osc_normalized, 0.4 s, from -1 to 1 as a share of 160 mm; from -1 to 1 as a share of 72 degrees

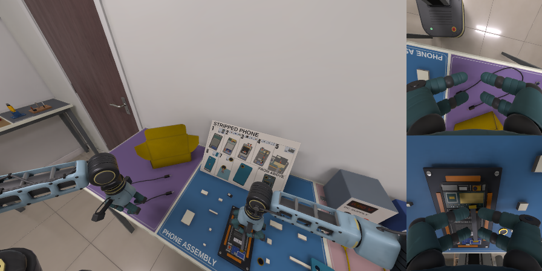R 372 -88 26, -8 1 -100, -19 -98 0, 11, tips 19 -14 109, 19 13 108, -19 13 109, -19 -13 109. L 299 342 132, 0 0 -100, -1 100 0, 18, tips 19 17 109, 19 -17 109, -19 -17 109, -19 17 109. Base. Camera 137 23 646, 77 20 -61, 25 -97 0

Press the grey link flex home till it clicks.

[-0.020, 0.007, 0.001, 0.001, -0.006, 0.000, 0.83, 0.000, 0.016, 0.000, 0.000, -0.014, -0.001, 0.000, -0.016, 0.003, 0.000, 0.016, 0.003, 0.000, 0.000, 0.000, 0.000, 0.000, 0.000, 0.69, 0.000, 0.000, 0.000, 0.000, 0.000, 0.000, 0.000, 0.000, 0.000, 0.000, 0.000, 0.000, 0.000, 0.000, 0.000]
